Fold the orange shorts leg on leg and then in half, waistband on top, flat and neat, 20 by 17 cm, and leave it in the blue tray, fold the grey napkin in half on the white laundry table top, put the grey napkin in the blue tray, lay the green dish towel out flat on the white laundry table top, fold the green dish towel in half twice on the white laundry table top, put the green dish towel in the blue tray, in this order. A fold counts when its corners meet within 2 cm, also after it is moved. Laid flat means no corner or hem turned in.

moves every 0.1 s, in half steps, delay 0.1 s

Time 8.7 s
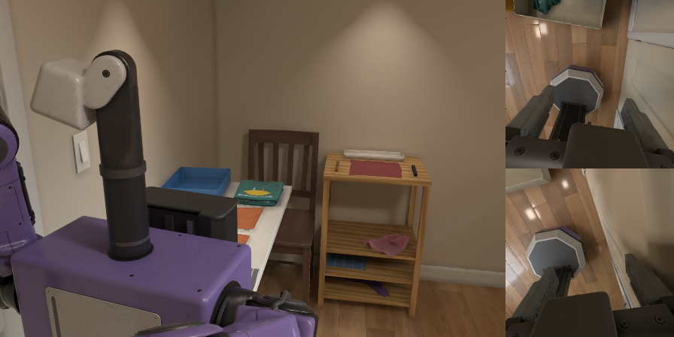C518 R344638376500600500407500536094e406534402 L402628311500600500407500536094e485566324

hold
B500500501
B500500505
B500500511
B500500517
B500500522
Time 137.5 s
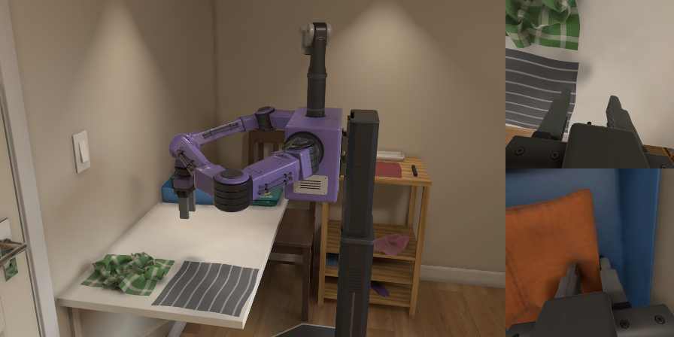C518 R422676741477597505403477512030e515600750 L448646592500600500521500598051e487597518

R494514501
hold
hold
hold
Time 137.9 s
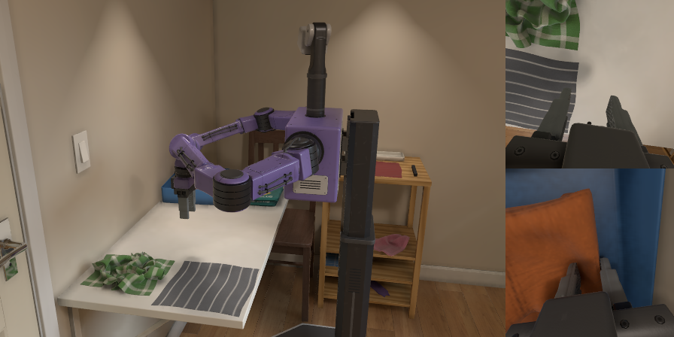C518 R421678741476597505404476511030e514601749 L448646591500600500521500598051e487597518

R503486501500500500503e510502506
R504472500500500500504
R504460500
R506454499500500500512
R516446505498500496500
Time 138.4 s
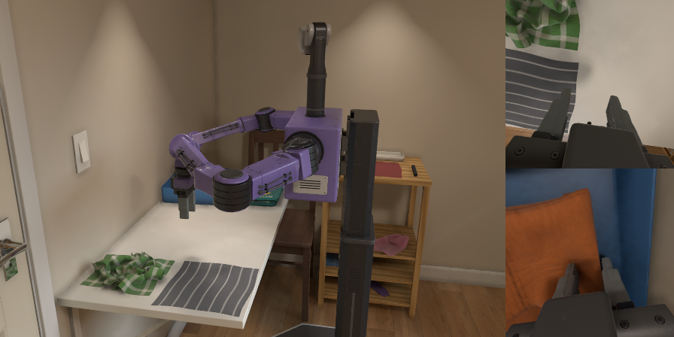C518 R422675741476597505404476511034e516600750 L448646592500600500521500598051e487597518

R526438511498500492512
R535434515497500490500
R538432516498500488512
R538432516498500488500
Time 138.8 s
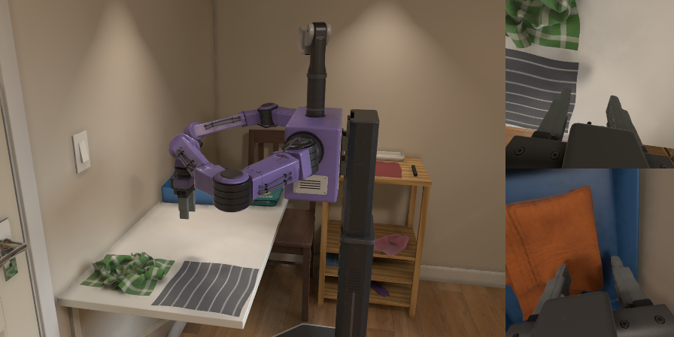C518 R425666742479598504403478512058e519596753 L448646591500600500521500598051e487597518

R539432518498500488507e521478514
R541434522497500486500
R544438529497500486506
R546440532496500484500
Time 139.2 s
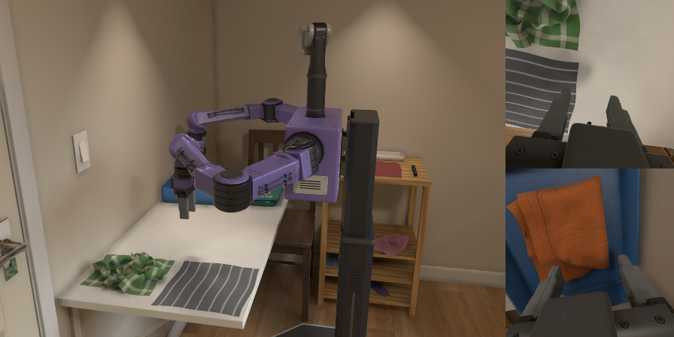C518 R432654746486599503402486512077e523591755 L448646591500600500521500598051e487598518

R548442536496500484507
R548442536496500484500
R545444533496500484500
R531460524
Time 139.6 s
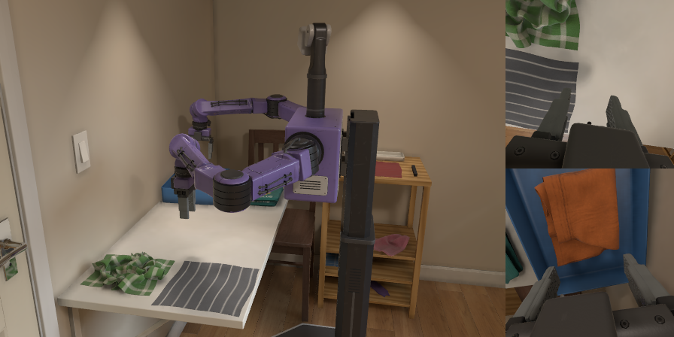C518 R440643752495600501401495512090e527587757 L448646592500600500521500598051e487598518

hold
R505494504
hold
hold
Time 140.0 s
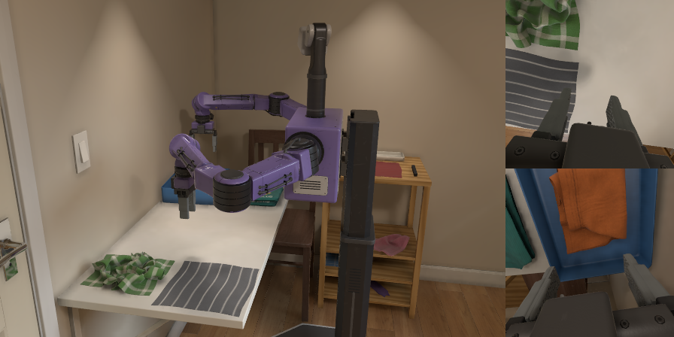C518 R444638755499600499401500512090e528585758 L448646592500600500521500598051e487598518

R505526488501500502492
R511554478502500504484e519524510
R515576469503500505500
R515580469502500508492
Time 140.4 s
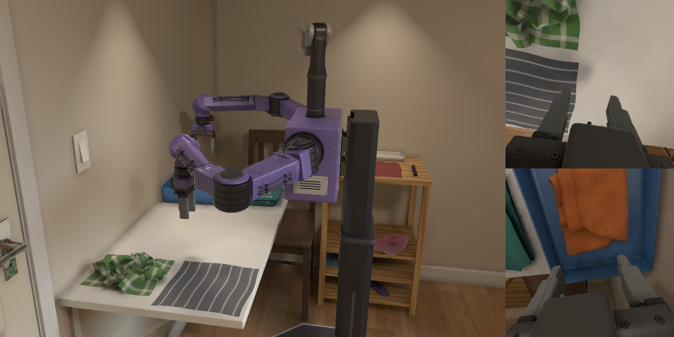C518 R445642753499600500401499512074e529586758 L448646591500600500521500598051e487598518

R516580467502500508500
R516580467499500507492
R516580467501500506500
R515576469501500506500
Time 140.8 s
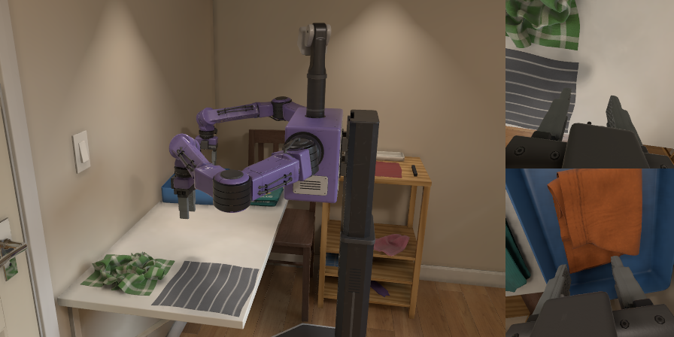C518 R447656748495600501401495512058e533591760 L448646592500600500521500598051e487598518

R511554478
hold
hold
hold
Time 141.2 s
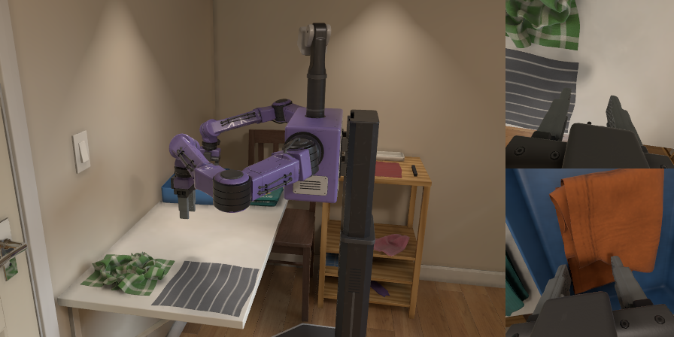C518 R449666744492600502401492512058e534593761 L448646592500600500521500598051e487598518

R503516501501500502497
R504532500e507518501
R509544500499500503500
R508546498499500503500
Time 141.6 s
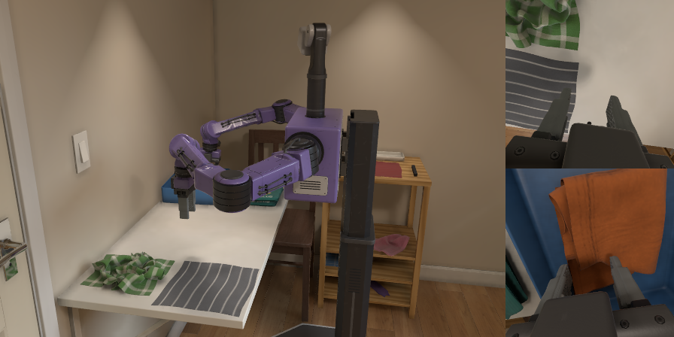C518 R450668744491600502401491512055e534594761 L448646591500600500521500598051e487598518

R506538499
R502530499
R500524500
R500524500
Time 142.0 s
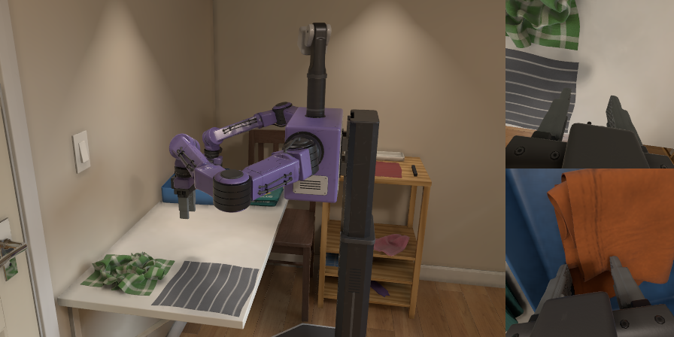C518 R451675743490600502401490512055e535597761 L448646592500600500521500598051e487597518

R500524500
R500520500500500500494
R503514501501500502500
R504506500501500502497
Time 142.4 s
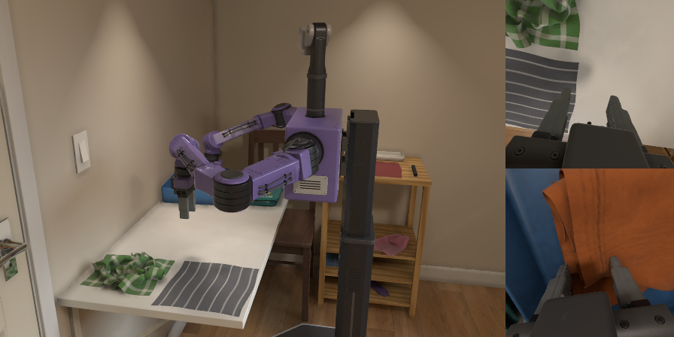C518 R451679743490600502401490512049e534598761 L448646592500600500521500598051e487597518

R506502499502500504500
R506502499502500504496
R504502500
R504502500499500503496
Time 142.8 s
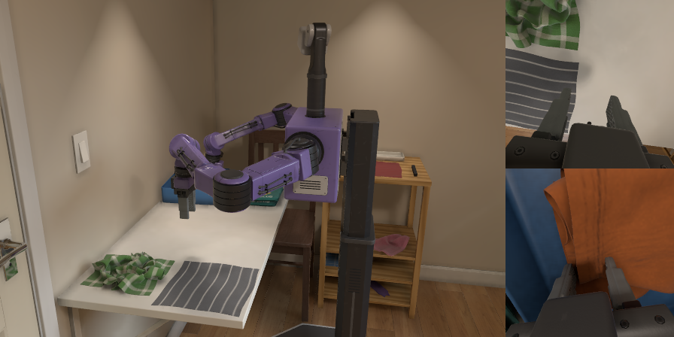C518 R452680743489599503401488512043e535598761 L448646591500600500521500598051e487597518

R506502499499500503500
R506500499500500504497
R506500499
R504500500
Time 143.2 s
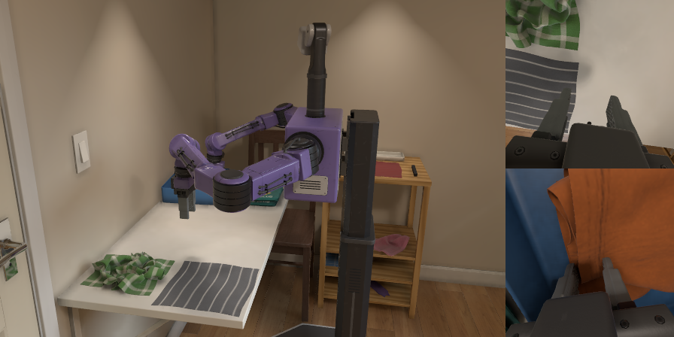C518 R452680743487599502402487512036e537598762 L448646591500600500521500598051e487597518

R504502500501500502500
hold
hold
hold
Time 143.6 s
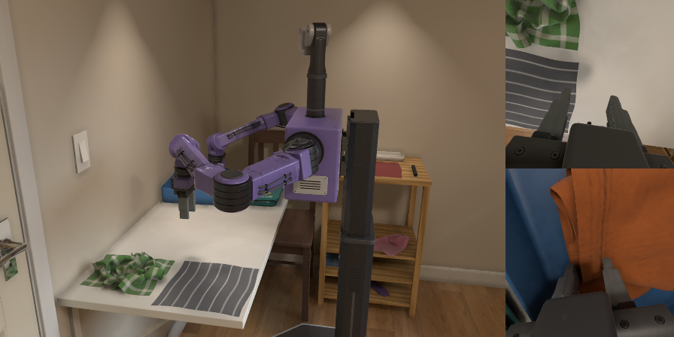C518 R453680743485599503402485512036e538598762 L448646591500600500521500598051e487597518

R500492500
R500482500
R500472500
R499468498499500498507
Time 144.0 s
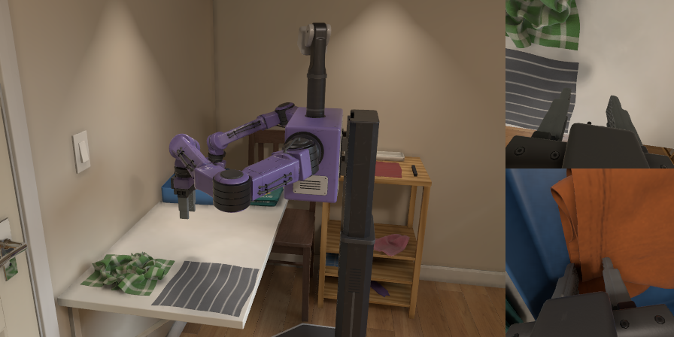C518 R453678743485599503402485512036e538598762 L448646592500600500521500598051e487597518

R494462485499500494500
R487454471497500490507
R480450458497500486500
R482450457497500486500
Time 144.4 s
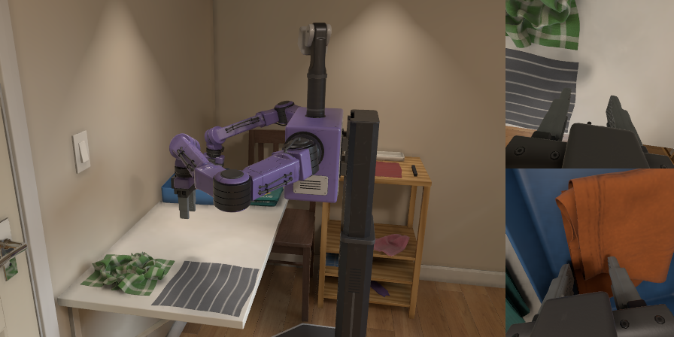C518 R452671740489599502401489512050e537596762 L448646592500600500521500598051e487597518

R486464469499500489500e467492488
hold
hold
hold
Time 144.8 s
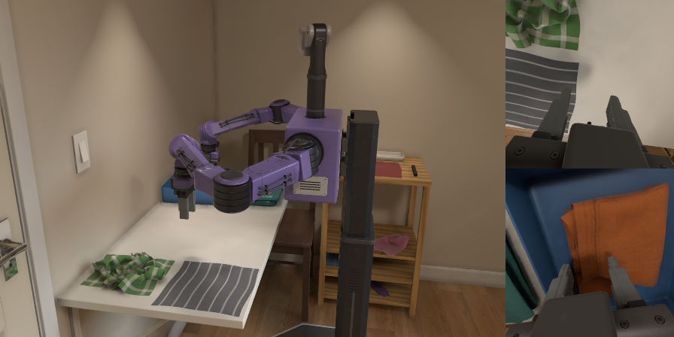C518 R450666735495600502401495512050e531594760 L448646591500600500521500598051e487598518

hold
R509514513499500503488
R519526528499500503476
R527538542500500504500
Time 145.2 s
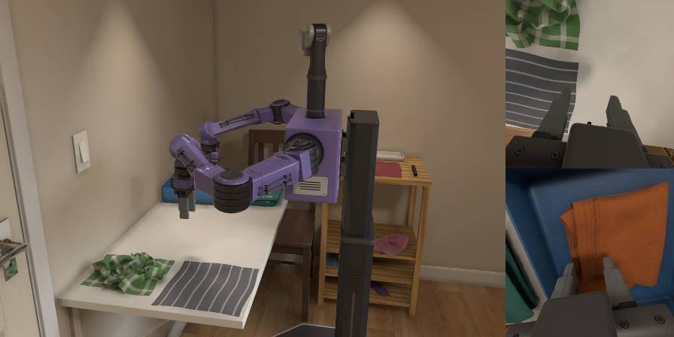C518 R450667736494600501401494512026e531594760 L448646591500600500521500598051e487598518

R527540542500500504500
R520540530
R510538515501500502500
R502538504
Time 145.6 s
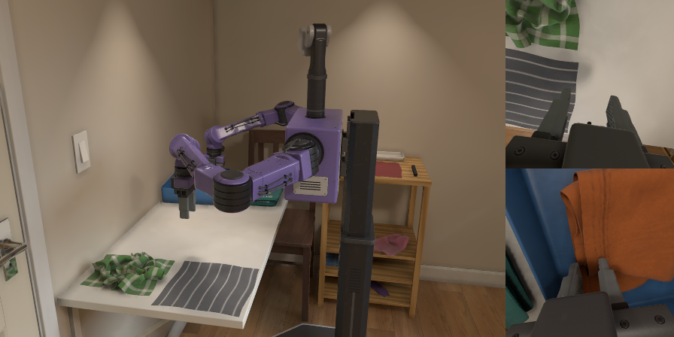C518 R454673743492600501401492512026e537596762 L448646592500600500521500598051e487598518

R500536500
R500530500
R502522499
R500514500
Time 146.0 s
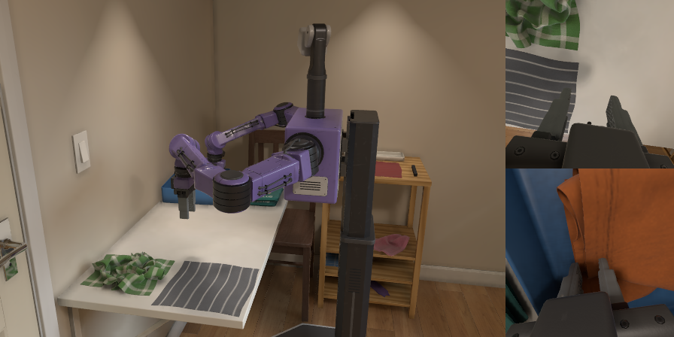C518 R454679743492600501401492512026e536597762 L448646591500600500521500598051e487598518

R500512500
hold
hold
hold
R502506499500500500497
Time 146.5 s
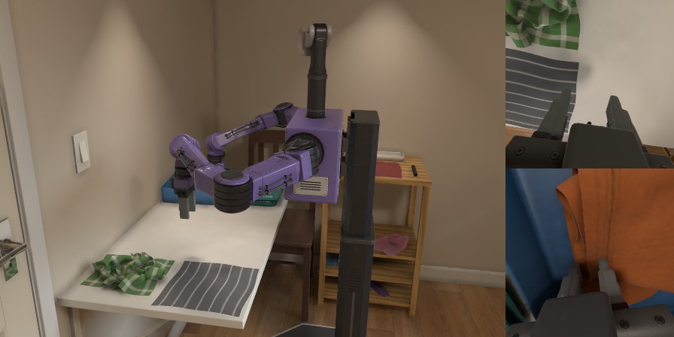C518 R454680743491600502401491512026e536598761 L448646591500600500521500598051e487598518

R503506501501500502492
R504506500
R506506499501500502497
R506506499
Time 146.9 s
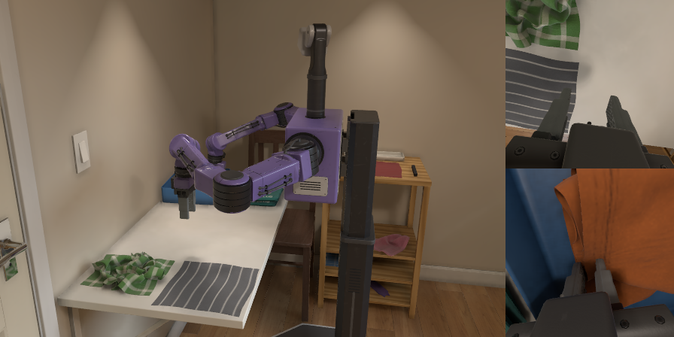C518 R455680743490599502401490512018e537598762 L448646591500600500521500598051e487598518

R507506501500500500497
R507506501500500500500
hold
R504506500500500500500
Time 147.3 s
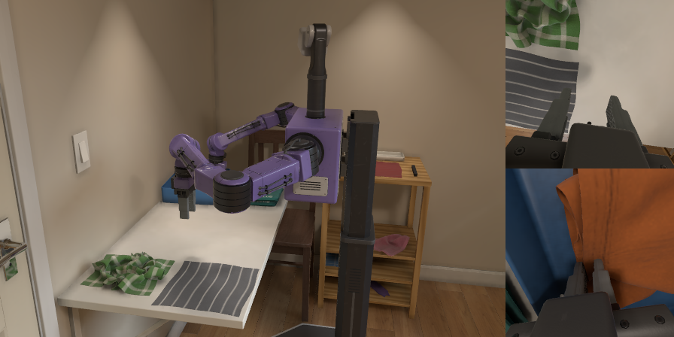C518 R455680743489599502401489512014e538598762 L448646591500600500521500598051e487598518

hold
hold
R503496501
R503484501
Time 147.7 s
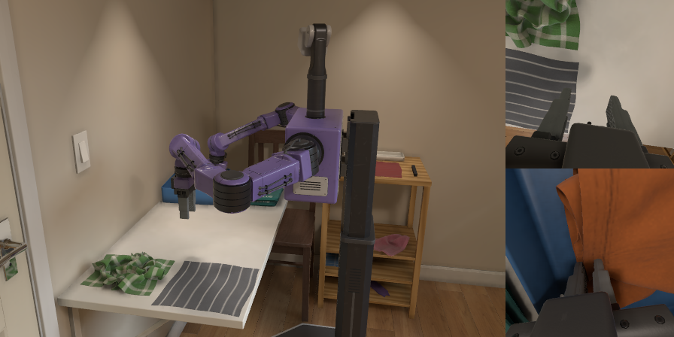C518 R456680743488599502401488512014e538598762 L448646591500600500521500598051e487598518

R503474501
R501466497500500500516
R494458489501500497500e497494499
R485450481499500494529e481492494
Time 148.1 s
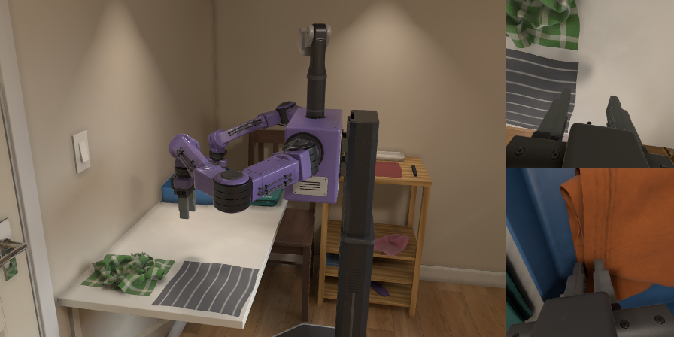C518 R456676743489599502401489512028e539597763 L448646592500600500521500598051e487598518

R479446473497500490500e468488490
R476448472497500490500e464486487
R484464479
hold
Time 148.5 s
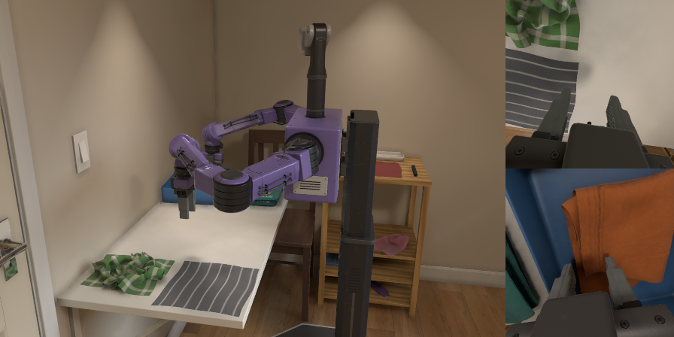C518 R453667738494600501401494512044e535595761 L448646591500600500521500598051e487598518

hold
hold
hold
R498508483500500496485
